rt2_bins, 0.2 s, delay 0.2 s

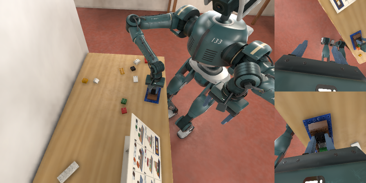R 359 -63 49, 0 -1 -100, 69 -72 1, 30. L 357 298 303, 0 -1 -100, -1 -100 1, 82. Base. Camera 782 373 815, -34 -51 -79, -84 54 2

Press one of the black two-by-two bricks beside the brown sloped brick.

0 128 128 128 128 128 128 92 128 128 128 128 128 128 64 128 128 128
